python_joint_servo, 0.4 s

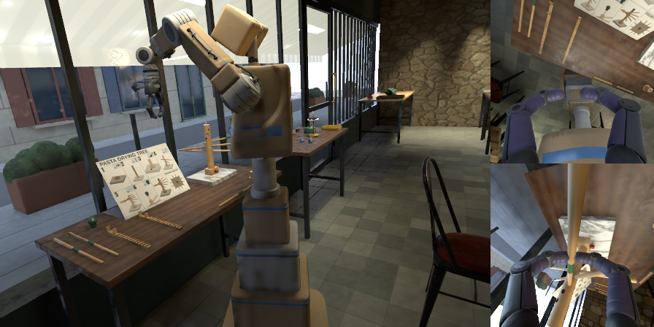R joints 52 105 -85 78 -28 34 -65, 273 -680 224, 52 16 -84, -73 60 -34, 6, tips 0 -12 130, 0 10 130. L joints 143 -13 -133 71 -51 65 -93, 405 48 458, 0 0 -100, 0 -100 0, 22, tips 0 20 130, 0 -19 130. Torso joints 585. Base. Camera -133 1147 582, 17 -94 -28, -98 -16 -8
right.servo_j([0.904, 1.838, -1.490, 1.360, -0.495, 0.597, -1.127])
right.gripper.move(0.006)
right.move_thumb(0.000, -0.012, 0.130)
right.move_index(0.000, 0.010, 0.130)
left.servo_j([2.501, -0.220, -2.320, 1.246, -0.889, 1.142, -1.622])
left.gripper.move(0.022)
left.move_thumb(0.000, 0.020, 0.130)
left.move_index(0.000, -0.019, 0.130)
torso.move(0.585)
base.move(0.000, 0.000, 0.000)

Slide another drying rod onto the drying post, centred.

right.servo_j([0.923, 1.803, -1.393, 1.562, -0.555, 0.383, -1.014])
right.gripper.move(0.000)
right.move_thumb(0.000, -0.006, 0.126)
right.move_index(0.000, -0.001, 0.123)
